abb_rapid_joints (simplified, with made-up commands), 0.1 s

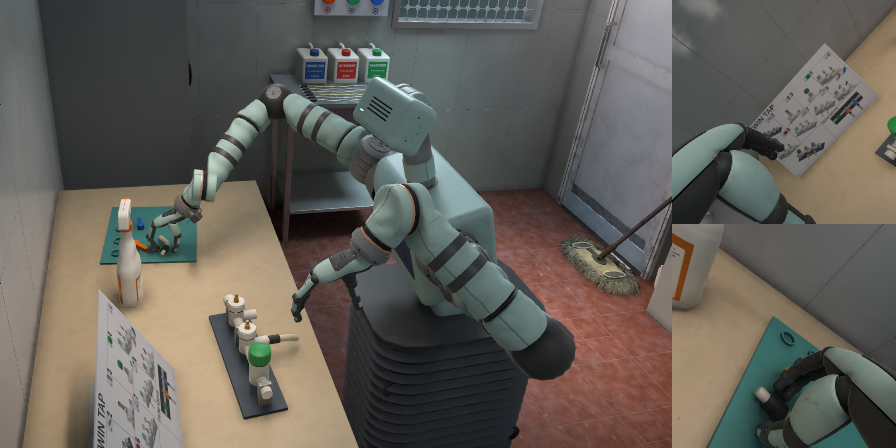R joints 114 76 -123 100 66 -43 107, 623 -335 21, 3 9 -100, 94 -33 0, 32, tips 13 17 105, 20 62 105, 5 62 105. L joints -9 101 71 119 137 -114 76, 406 364 330, -1 0 -100, -100 0 1, 81, tips 13 10 103, 18 -89 104, 3 -90 105. Torso joints 126. Base. Camera 676 1163 973, -28 -82 -50, -96 27 8
T_ROB_R: MoveAbsJ [114.3,75.8,-123.3,100.2,65.8,-43.3,106.8], v10, fine, tool0;
T_ROB_R: g_MoveTo 32.0;
T_ROB_R: Set_thumb [12.8,17.1,104.6];
T_ROB_R: Set_index [19.6,61.7,105.2];
T_ROB_R: Set_middle [5.4,61.7,105.1];
T_ROB_L: MoveAbsJ [-9.3,100.9,70.6,119.4,137.4,-113.5,75.9], v10, fine, tool0;
T_ROB_L: g_MoveTo 80.6;
T_ROB_L: Set_thumb [12.7,10.3,103.3];
T_ROB_L: Set_index [17.8,-89.0,104.3];
T_ROB_L: Set_middle [3.5,-89.5,105.2];
Set_torso [126.5];
Set_base [0.0,0.0,0.0];

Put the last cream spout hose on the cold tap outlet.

T_ROB_R: g_MoveTo 27.0;
T_ROB_R: Set_thumb [12.8,21.1,104.6];
T_ROB_R: Set_index [19.6,59.2,105.2];
T_ROB_R: Set_middle [5.4,58.2,105.1];
